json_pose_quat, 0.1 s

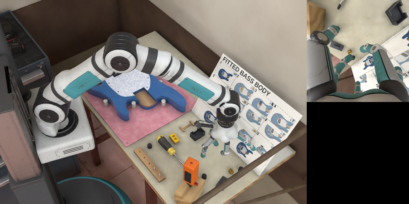R 624 -233 100, 0 0 -100, 99 13 0, 158, tips 0 -80 146, 21 -7 147, 69 95 129, -69 95 129, -21 -7 146. Base. Camera 107 -1004 1354, 21 64 -74, 94 -33 -2
{"arm": {"position": [0.624, -0.233, 0.100], "rotation": [0.000, -0.661, -0.751, 0.000], "gripper": 0.158, "thumb": [0.000, -0.080, 0.146], "index": [0.021, -0.007, 0.147], "middle": [0.069, 0.095, 0.129], "ring": [-0.069, 0.095, 0.129], "little": [-0.021, -0.007, 0.146]}, "base": [0.000, 0.000, 0.000]}

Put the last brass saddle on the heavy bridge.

{"arm": {"position": [0.648, -0.276, 0.095], "rotation": [0.001, -0.664, -0.748, 0.001], "middle": [0.068, 0.095, 0.130], "little": [-0.022, -0.007, 0.146]}}
